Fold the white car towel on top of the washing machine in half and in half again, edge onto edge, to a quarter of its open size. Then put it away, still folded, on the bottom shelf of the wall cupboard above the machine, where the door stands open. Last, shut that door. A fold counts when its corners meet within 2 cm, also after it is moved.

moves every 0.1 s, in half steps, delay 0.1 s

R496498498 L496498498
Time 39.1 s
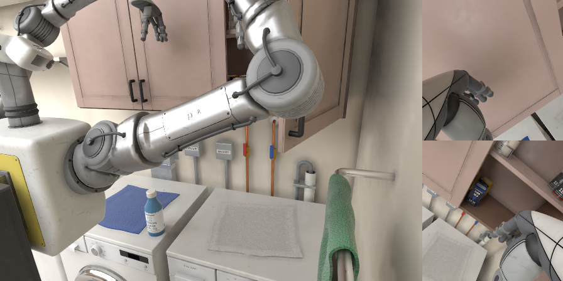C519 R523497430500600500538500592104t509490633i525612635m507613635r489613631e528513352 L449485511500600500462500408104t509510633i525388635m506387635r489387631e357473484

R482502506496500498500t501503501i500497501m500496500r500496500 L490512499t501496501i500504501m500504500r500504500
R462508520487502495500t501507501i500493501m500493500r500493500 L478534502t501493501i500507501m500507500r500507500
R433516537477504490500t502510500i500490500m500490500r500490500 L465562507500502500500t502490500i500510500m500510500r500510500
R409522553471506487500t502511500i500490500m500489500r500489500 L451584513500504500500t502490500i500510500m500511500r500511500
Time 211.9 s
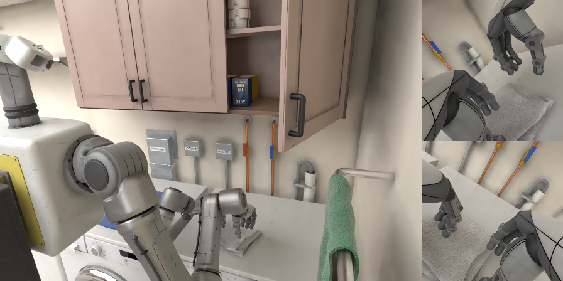C519 R521662459498600507550495586044t514521634i525581635m507581635r489581631e483642355 L496668471527596504417526450040t514477634i525421636m507421635r489420631e377623484

hold
hold
R492506497506496497500t500502500i500498500m500498500r500498500 L494502499500498498500
R485512491513494493500t501505500i500495500m500495500r500495500 L491508495499496494500
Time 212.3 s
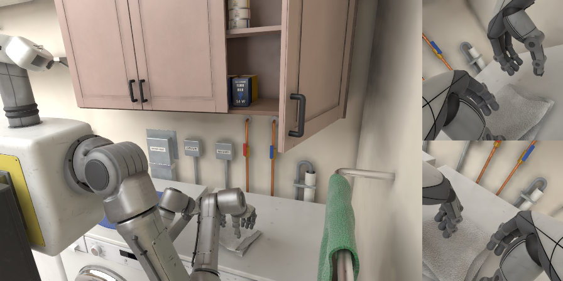C519 R520662459498600507551495586043t514521634i525581635m507581635r489581631e482643355 L496668471528596505418526450040t514477634i525421636m507421635r489420631e377623484

R479520486523492488500r500495500 L487512493501494490500
R474526484529492485500t501505500i500495500m500495500r500495500 L485514491501494488500
R474530484531492485500t500502500i500499500m500499500 L483518494501492488500
R474532484531490483500t501509498i500495499m500498499 L485520493501490488500e480526476
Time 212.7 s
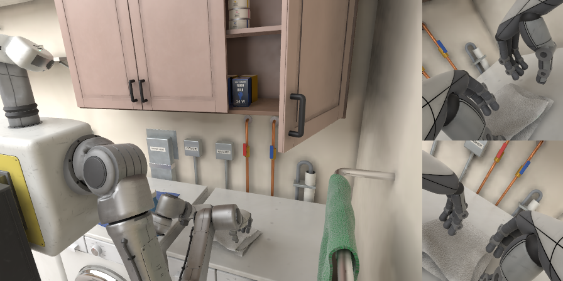C519 R517666457506597523545477586033t515526634i525575635m507575635r489575631e473644346 L495670470534594506422531447040t514477634i525421636m507421635r489420631e373628481

R474532482532490483500t500501500i500499500m500499500 L485520493503490486500e481524474
R474532482532490483500t500505499i500496499m500498500 L487520491503492486500e479524474
R479528486529492485500t499497501i500501501m500500501 L487518491501494488500
R483524492523492488500 L491514495501494490500
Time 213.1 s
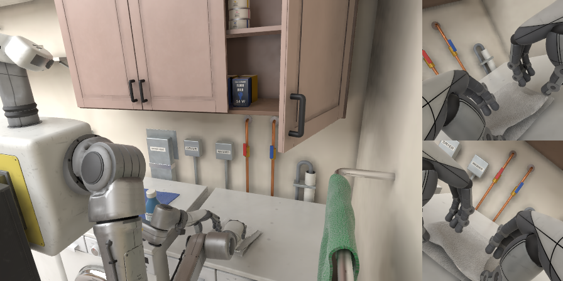C519 R513673455514589544535454581026t515531633i525572635m507573635r489574631e458642336 L492675469542590510428539442040t514477634i525421636m507421635r489420631e369633475

R492522505514496495500 L502516504
R503524514506498497500 L515520511
R508518521 L522516516
R508510519500500500500 L520510516
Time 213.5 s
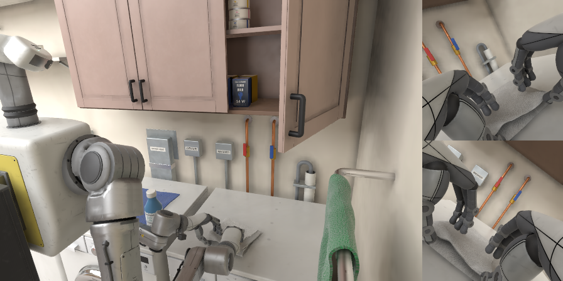C519 R512678456517584552531446578029t515528634i525574636m507574636r489574631e456642334 L494678470544589511431542441040t514477634i525421636m507421635r489420631e369635472

R506502516 L513508511
R503498512 L507510507
hold
R498498502 L500502500
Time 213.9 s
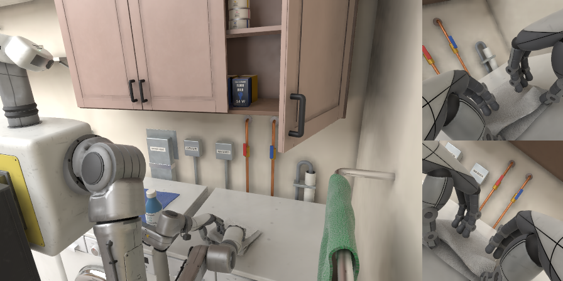C519 R514678460516584552531446578029t515528634i525574636m507574636r489574631e457643337 L497681473544589511431542441040t514477634i525421636m507421635r489420631e372635471

hold
hold
R498500500488494505500t500502500i500496500m500498500r500498500
R498502500477488512500t501505500i500493500m500494500r500495500
R500500502469484517500r500495500
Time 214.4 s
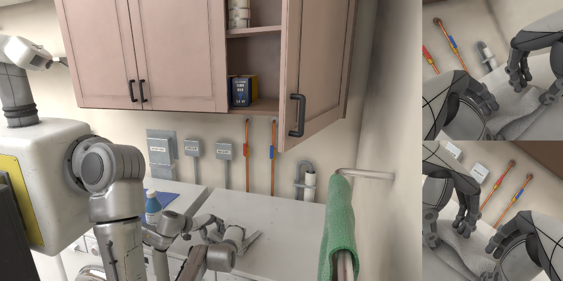C519 R513679460515585550531448580029t515528634i525573636m507574636r489574631e459643338 L497681473544589511431542441040t514477634i525421636m507421635r489420631e372635471

R500500504470482519500t501504500i500493499m500494499r500495500
R500498504471486515500t501504500i500493499m500494499r500495500
R498498502475490508500i500494500m500495500r500495500
R496498500482496504500t501504500i500495500m500496500r500495500 Lt500501500
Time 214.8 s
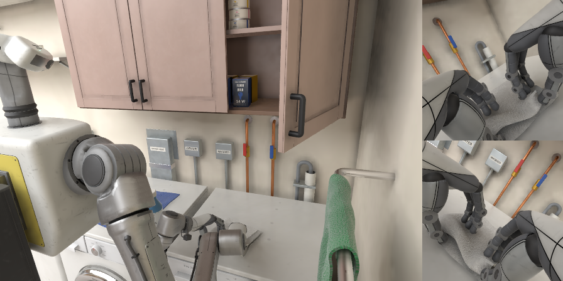C519 R513680460500595532526469591016t516534634i525564635m507566635r489568632e480637338 L497681473544589511431542441039t514477634i525421636m507421635r489420631e372635471

R498496500490498503500t501504500i500495500m500496500r500494500
Rt501504500i500493499m500495500r500494500 Lt500502500
R500498496t501505500r500494500
Rt501505500i500493499m500495500r500494500
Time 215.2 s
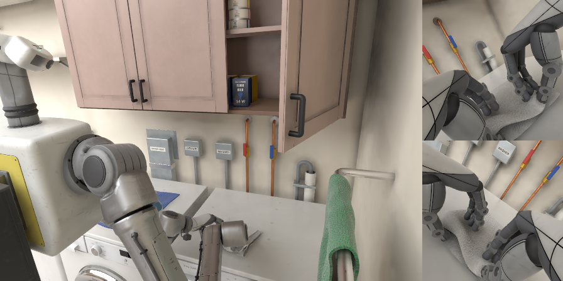C519 R513680460497597523525478594007t516537634i525559636m507561635r489561632e486635340 L497681473544589511431542441039t514476634i525421636m507421635r489420631e372635471

R498498498t501506500m500495500r500494500
Rt501507500i499494499m500494500r500494500 Lt500503500
Rt501503499m500494499
Rt501508498m500497499
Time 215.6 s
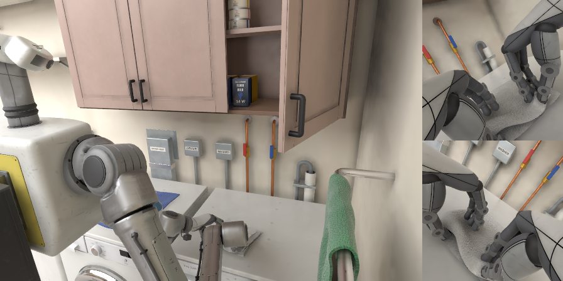C519 R513680459497597524525478594002t516538636i526556636m507557637r489554632e486635340 L497681473544589511431542441039t514476634i525421636m507421635r489420631e372635471

Rt502514496i498492497m499495497
Rt502519495i497491497m499494497
R500488500t502519494i497490496
R506476501t502518494
R516476502500496500500t502518494 Lt499503501
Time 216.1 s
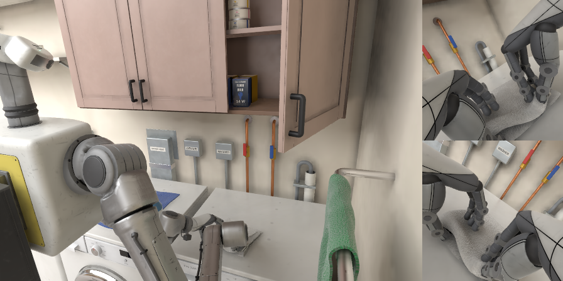C519 R513679459497597524525478594001t517539636i525556636m507556637r489551632e486635340 L497681473544589511431542441040t514477634i525421636m507421635r489420631e372635471

R526486501500492500500t502518494
R530498501500492500500t502518494
R526506501t502518494
R514506501500498500500t502518494
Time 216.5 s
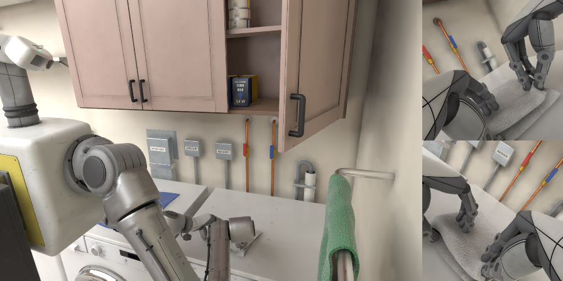C519 R518677460496597523521478595001t517539636i526555636m507556637r489551632e494631340 L497681473544589511431542441040t514477634i525421636m507421635r489420631e372635471

Rt502518494
R498498498t502518494
Rt502518494 Lt499503500
Rt502518494
Rt502518494e483516508
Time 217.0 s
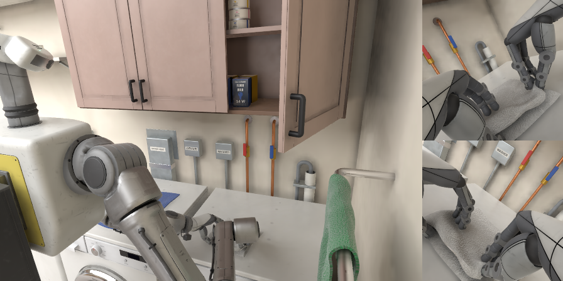C519 R520678460495597523520478595001t517539636i526556636m507556637r489551632e496629340 L497681473544589511431542441040t514477634i525421636m507421635r489420631e372635471

Rt502518494e461532514 Lt499504500
Rt502518494e448542521
Rt502518494e444542525
Rt502518494e458530522
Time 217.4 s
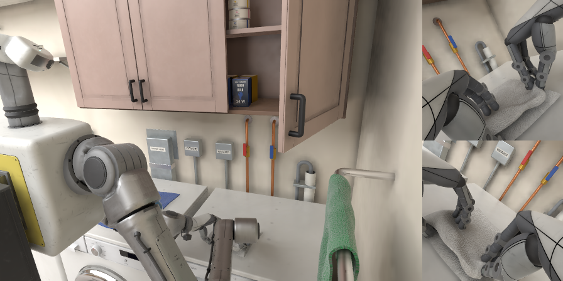C519 R521678460495597523520478595001t517539636i526555636m507556637r489551632e489635342 L497681473544589511431542441040t514477634i525421636m507421635r489420631e372635471

Rt502518494
Rt502518494
Rt502518494
Rt502518494
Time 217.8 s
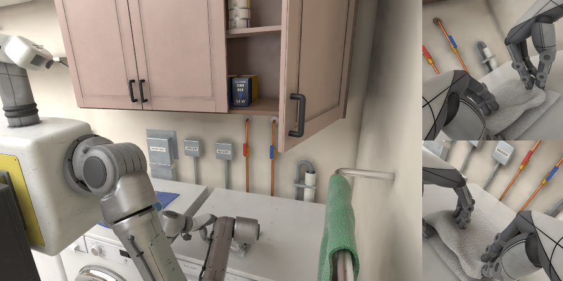C519 R520678460495597523520478595001t517539636i526555636m507556637r489551632e484638345 L497681473544589511431542441040t514478634i525421636m507421635r489420631e372634471

Rt502518494
R498498498t502513496i498494498m500497498r500503500 Lt500503501
R498500496t500502498i500506500m500507499r500508500
R497500494t499491499i499509499m500515499r500519500
R497498492t498488499i500517500m500517500r500516500
R497496492t498487499i499517499m500512499r500510499
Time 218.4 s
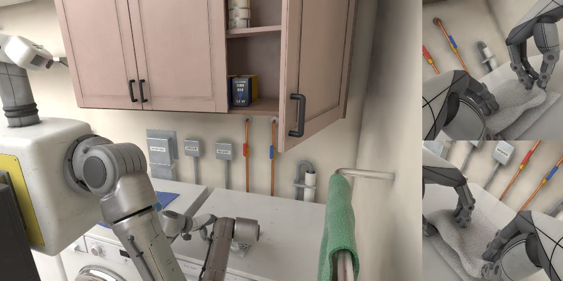C519 R520678460495597523520478595011t516537634i525561636m507566636r489564632e484638344 L497681473544589511431542441040t514477634i525421636m507421635r489420631e372634471

R495492494i500510500m500505500r500507500 Lt500503500
R498482500496500498500r500505500
R503470508487502495500t500500501i500499500
R510458519477502494500t500501501
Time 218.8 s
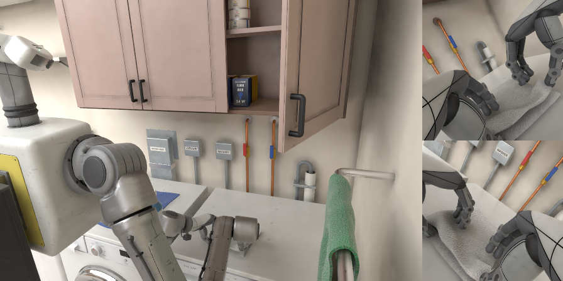C519 R520676459496598521520480596032t515526633i525574636m507574636r489573631e484638343 L497681473544589511431542441040t514477634i525421636m507421635r489420631e372634471

R515446533471502493500
R531452553471494489500
R545470574479484488500e586476602
R555484587483476490500e583468609
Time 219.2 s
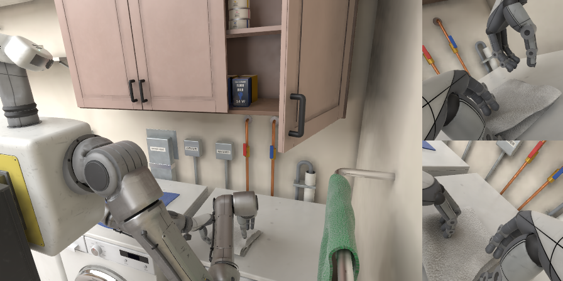C519 R526667467503600503518497598030t515527635i525574635m507574636r489574631e495636356 L497681473544589511431542441040t514477634i525421636m507421635r489420631e372635471

R557490591485474491500
R549492570491470493500
R536496543498466498500
R524498516502464504500 Lt500502501
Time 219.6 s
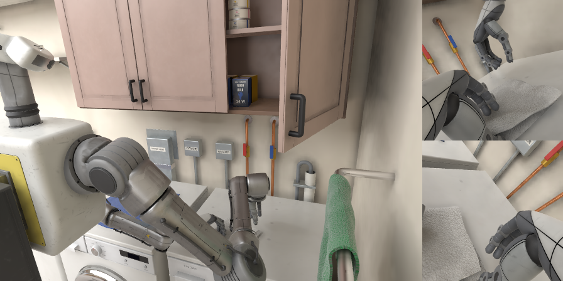C519 R537666483508600495498505600030t515527634i525574635m507574636r489574631e510628376 L497681473544589511431541441041t514478634i525421636m507421635r489420631e372635471

R517500504505462506500
R516502498505462506500
R516502500505462506500
R516500502503464506500
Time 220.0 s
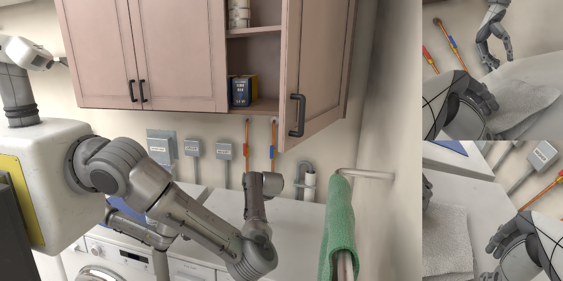C519 R541667484505600499471503596030t515527634i525574635m507574636r489574631e518621379 L497681473544589511431542441040t514477635i525421636m507421635r489420631e372635471

R516500502503464506500 Lt500502500
R518500500503462506500
R518502500503462506500
R516500500503464506500
